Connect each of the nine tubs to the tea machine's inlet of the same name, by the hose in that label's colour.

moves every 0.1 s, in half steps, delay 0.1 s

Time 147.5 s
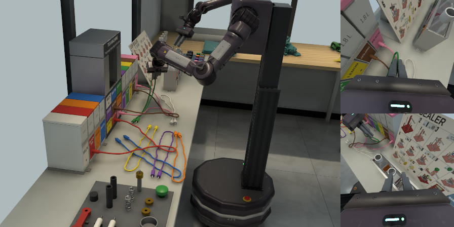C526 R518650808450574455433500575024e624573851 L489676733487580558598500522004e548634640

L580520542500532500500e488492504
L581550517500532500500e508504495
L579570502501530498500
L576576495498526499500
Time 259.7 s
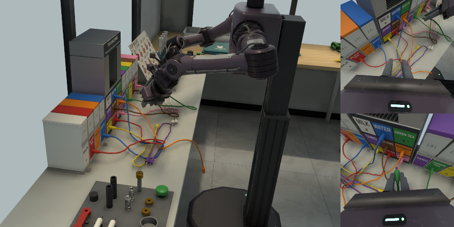C526 R478667660438576481471500596014e558619745 L485650581466574557586500552024e575577509

R469474478500536504500
R463486484500536504500
R455508493500536504500
R450526505501534503500
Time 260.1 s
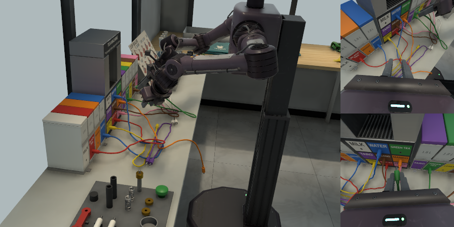C526 R469662655432574499498500600014e549625730 L485650581466574557586500552024e575577509

R456530510500526500500e473488472
R469524509499516502500e478484482
R484510507499508502500
hold
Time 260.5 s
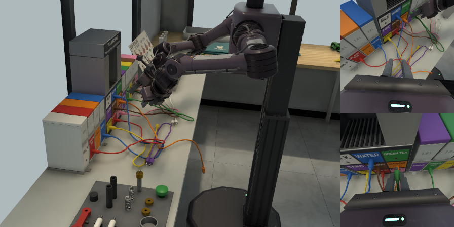C526 R460669657433573511515499599014e543624723 L485650581466574557586500552024e575576509

hold
hold
hold
R488500504501498498500
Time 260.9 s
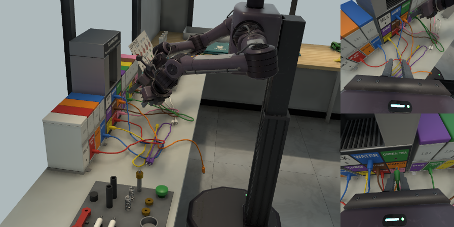C526 R460668657433573511516500599014e543624723 L485650581466574557586500552024e575577509

R475500506499498497500
R471498505
R475498506
R478498505
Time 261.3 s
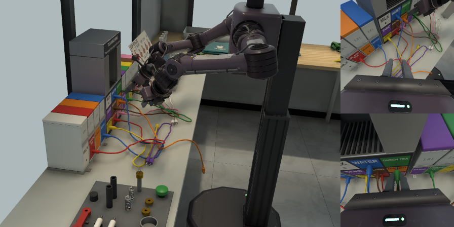C526 R455669658434574510515500599014e542623722 L485650581466574557586500552024e575577509

R478498505
R480498506501500503500
R475498506 L502498501
R468498506500500504500
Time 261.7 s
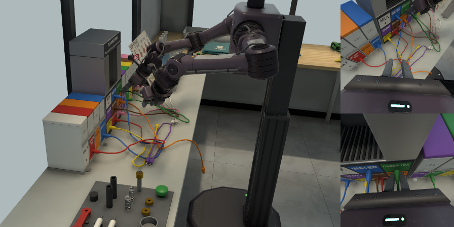C526 R451669658433574510515499599014e540621721 L485650581466574557586500552024e575577509

R461498509500500507500
R467498508
hold
hold
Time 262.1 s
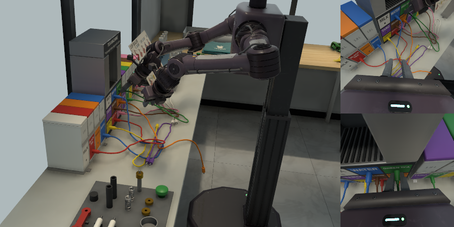C526 R450669658433574510514499599014e539620719 L486649581465574557586500552024e574577509

R488498504498502503500e498490508
R503500502497502501500
R507500500
R506500501
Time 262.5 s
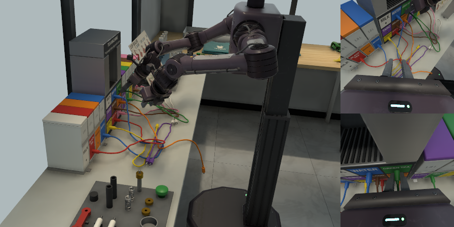C526 R450669658433574511515499599014e539620720 L484650581466574557586500552024e574577509

hold
hold
R504500500500500500510
hold
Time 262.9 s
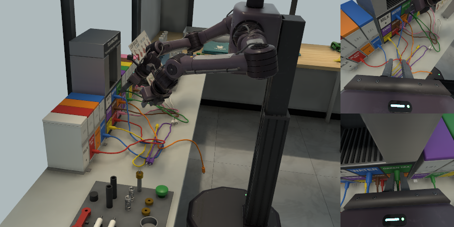C526 R450669658433574510515500599014e539620721 L485650581466574557586500552024e575576509

hold
hold
hold
hold
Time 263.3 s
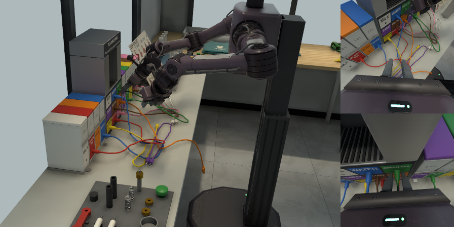C526 R450669658433574510515499599024e539620721 L485650581466574557586500552024e575576509

hold
hold
R514484499 L506500518500502500500
R531468496500498500500 L508502536498506499500
R552446492500494500500 L513506562497512498500
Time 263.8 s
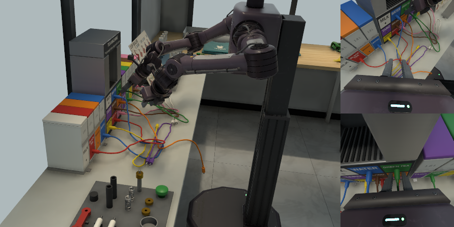C526 R451668658433574510515500599024e540621721 L485650582466574558586500551024e574577509

R568430493500490500500e524540484 L516508588497516498500
R576432507500480500500e541554487 L519508599496516500500
R575444527500470500500e565566493 L518508600494518499500
R568466561501466498500e576550533 L520508601494518499500
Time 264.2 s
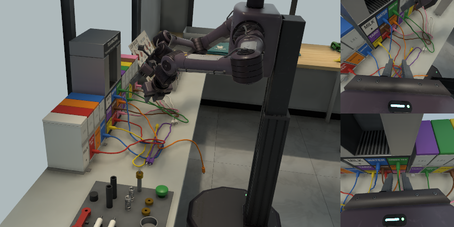C526 R465655657433574504505500600024e547630719 L488652599473576559591500542024e563582510

R561486584501466498500e575512584 L518508600494518499500e413530538
R556496596500466500500e585488609 L520510601494518499500e411528546
R555498597500468500500e595478608 L518512600494518499500e413530554
R554498595500470500500 L518524596496520500500e419534563
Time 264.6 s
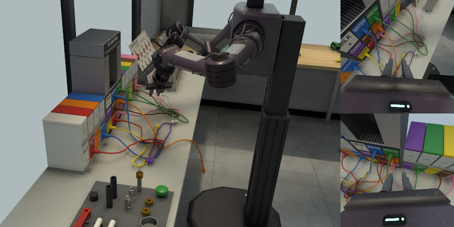C526 R478650673434574487480500598024e565635734 L491654621483579558596500529024e544589518

R555498593500472500500 L517536586496520500500e427532565
R555498593500472500500 L516558566496520500500
R555498593500472500500 L511578547497520501500
R553498594500474500500 L509592527500520500500
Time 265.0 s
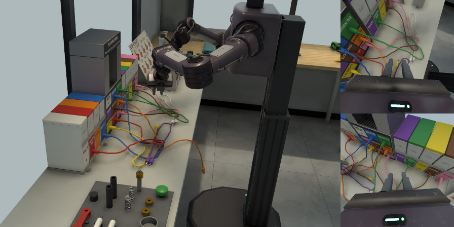C526 R490650694439574473459500591024e588626754 L495663640492582557599500513024e529597532

R554498592500474500500e587442530 L506596509500516500500
R555498590500474500500e576456514 L506596499500514500500
R552498586500476500500e560466506 L504590498500514500500
R541498567500482500500 L502570497502510501500
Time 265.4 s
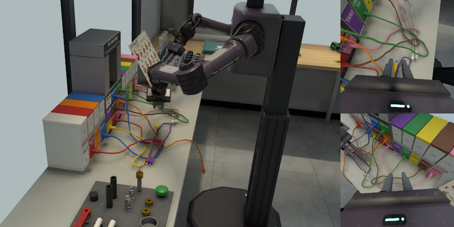C526 R501650715445574461441500581024e609613761 L496684644500582557600500500024e526605539

R527500545501488498500 L502544497502506501500
R515500521 L502520497
hold
hold
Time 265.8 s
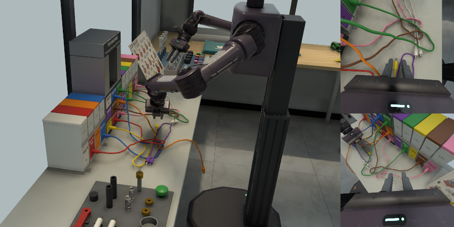C526 R507650726450574456433500575024e614611761 L496695644503582558600500494024e526609541

hold
hold
hold
L499498497
R500498496
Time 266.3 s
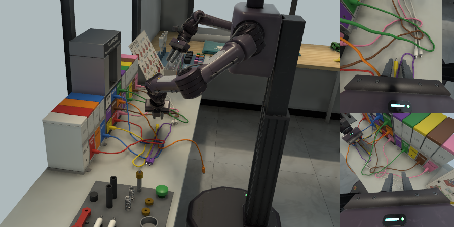C526 R507650726450575456434500575024e614611761 L496695644503582558600500494024e526609541

L499498497
hold
hold
hold
L503504507500502500487
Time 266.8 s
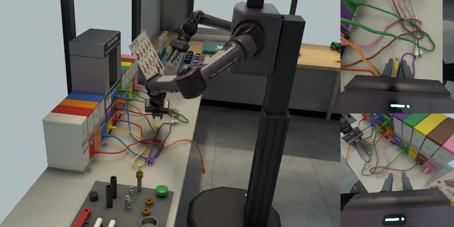C526 R507650726450575456434500575024e614611761 L496695643503582558600500495024e526609541

L503512518
L502526532
L501536536499502502500
L501540524
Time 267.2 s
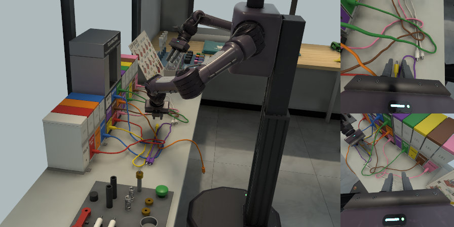C526 R507650725450575456434500575024e614611761 L496698648504582558600500493019e524612545

L502538508500500500537
L501528498500500500500
L502516497
L502506497
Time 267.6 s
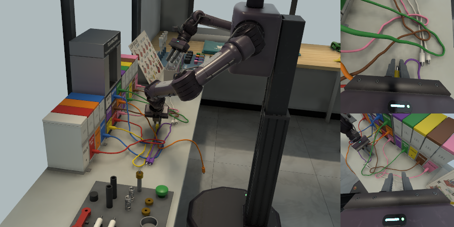C526 R507650726450575456434500575024e614611761 L496706651504582557600500492011e523616551

hold
hold
L504502498500500500476
hold
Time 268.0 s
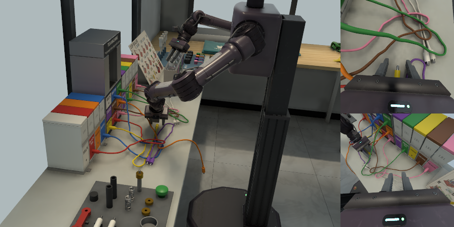C526 R507650726450575456434500575024e614611761 L496707651504582557600500492048e523616551

hold
hold
hold
hold
L499498497
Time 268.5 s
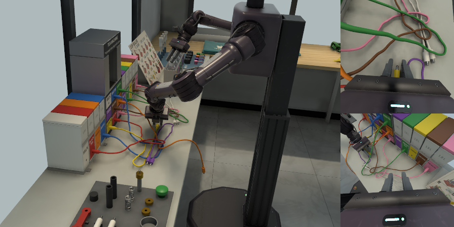C526 R507650726450575456434500575024e614611761 L496707651504582557600500492024e523616551

L500498488e497492498
L499498478
L502498471
L504500467
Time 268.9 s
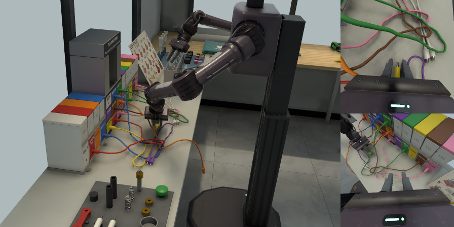C526 R507650726450575456434500575024e614611761 L496707648504582557600500492024e523615550

L502500471
L500502477
L502502485
hold
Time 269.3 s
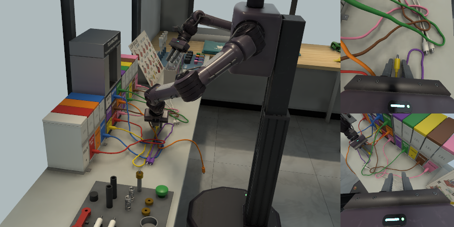C526 R507650726450575456434500575024e614611761 L496707643504582557600500492024e525614546

hold
hold
L502500497498500499476
hold
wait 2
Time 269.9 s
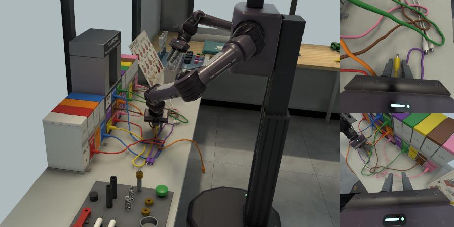C526 R507650726450575456434500575024e614611761 L496707643504582557600500493023e525614545

hold
hold
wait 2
L502482492
L501458487
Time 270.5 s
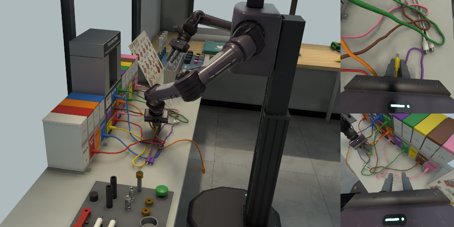C526 R507650726450575456434500575024e614611761 L496707642504582557600500493014e525614545

R504498498 L494428482500496500500
L493412481500488500500
L486426492500478500500
L480450502500468500500e504484486
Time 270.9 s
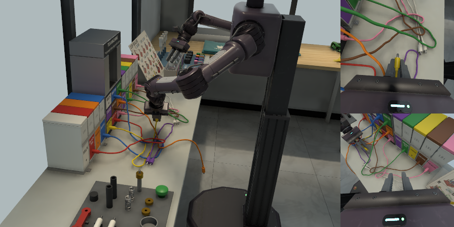C526 R507650726450575456434500575024e614611761 L495694639502582557600500497014e527608539

L478474510500464500500
L478486512500462500500
L479492515502462501500
L482492515502464501500
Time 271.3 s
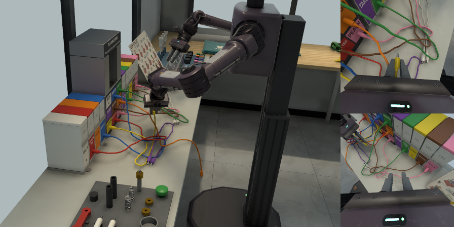C526 R507650726450575456434500575024e614611761 L490687641487583555597499523014e528607537

L480490513500464500500
L481492512499464502500
L481492512499462502500
L481492512500462500500
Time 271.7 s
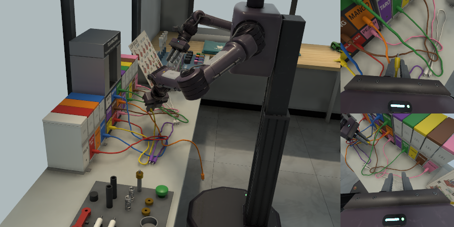C526 R507650726450575456434500575024e614611761 L485685644472582549587500549014e528610539

L481492512500464500500e485510528
L481492512500464500500e483510532
L479490511500464500500e483514534
L483492508500464500500e487516537
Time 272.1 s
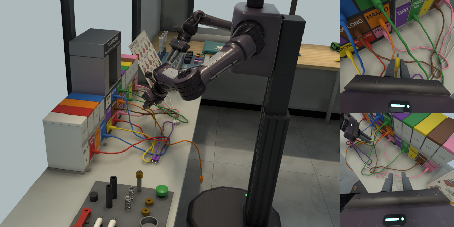C526 R507650726450575456434500575024e614611761 L481684647460582540570500572014e525612545

L487494506500472500500
L493496503500482500500
L497496501
hold
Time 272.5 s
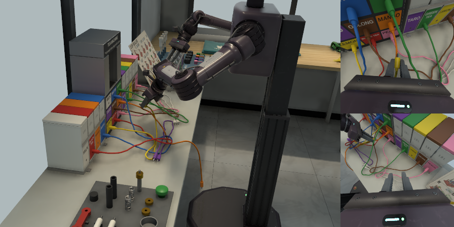C526 R507650726450575456434500575024e614611761 L477683649452583530553500585014e523615551

hold
hold
hold
hold
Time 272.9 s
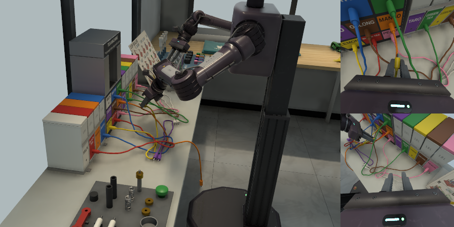C526 R507650726450575456434500575024e614611761 L477683649452583530553500585014e523615551

L504500498
hold
hold
hold
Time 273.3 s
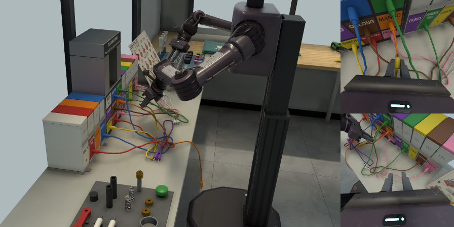C526 R507650726450575456434500575024e614611761 L477683649452583530553500585014e523615551

hold
hold
hold
B500499500
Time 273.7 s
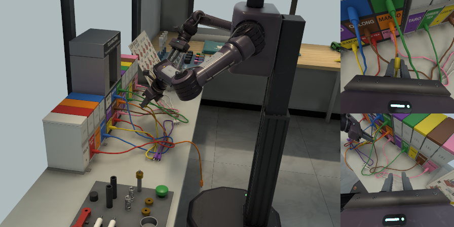C526 R507650726450575456434500575024e614611761 L477683649452583530553500585014e523615551

B500494500
B500484500
B500474500
B500464500
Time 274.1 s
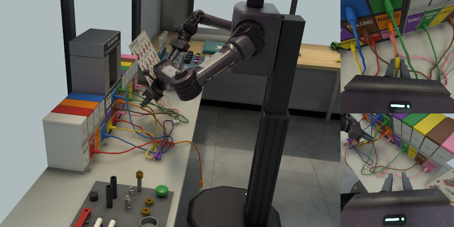C526 R507649727450575456434499575024e615611764 L478683651452582530553499585014e523615554

R504502509497500501500 B500456500
R504500505 B500450500
B500446500
B499445500
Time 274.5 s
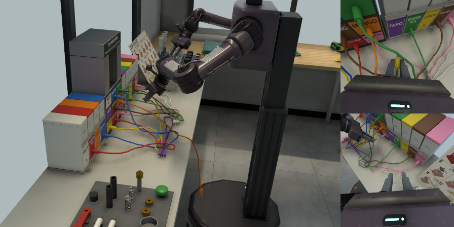C526 R510650747450574456434500575024e617611782 L480683670452583530553500585014e526615572

B499445500
L506500501500500500500 B500447500
B500450500
B500456500
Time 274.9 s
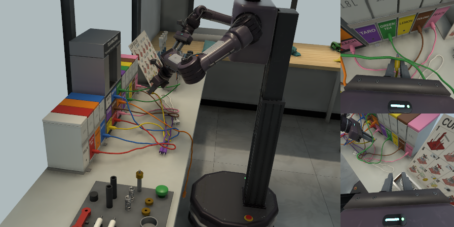C526 R514650771450574455434500575024e621611806 L485683694452582530553500585014e530616596

B500463500
B500473500
B500483500
B500493500
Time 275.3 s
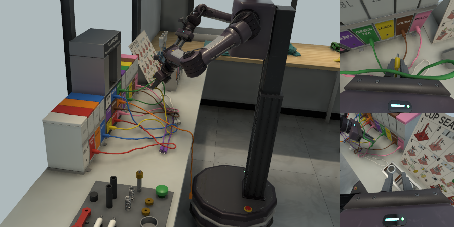C526 R517650788450574455434500575024e624611823 L487683711452583529552501585014e533616613

L500498496
hold
hold
hold
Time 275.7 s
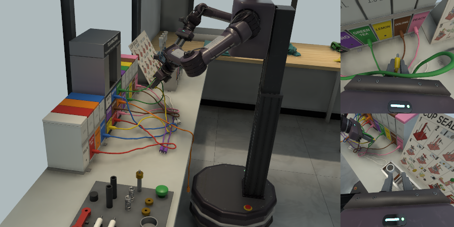C526 R517650788450574456434500575024e624611825 L487683712452582530552500585014e533615614

hold
hold
hold
hold
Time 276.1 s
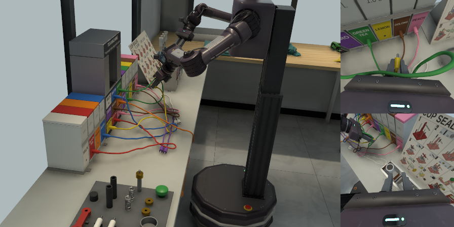C526 R517650789450574455434500575024e624611825 L487683713452583529552500585014e533616615

hold
R503498499
hold
hold
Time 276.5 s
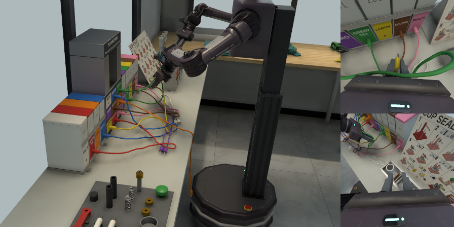C526 R517650789450574455434500575024e624611825 L487683712452583529552500585014e533616615

hold
hold
hold
hold
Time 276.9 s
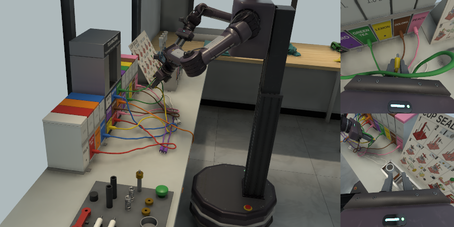C526 R517650789450574455434500575024e624611825 L487683712452583529552500585014e533616615

hold
L498502499500496500500
L492506498500490500500
L484512495500482500500
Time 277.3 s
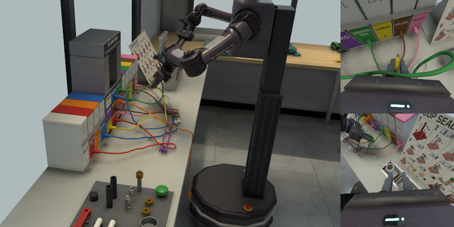C526 R517650789450574455434500575024e624611825 L487683712451583529551500586014e533616615

L475520494502476501500
L464528497502472501500
L456534499502470501500
L451538500500470500500
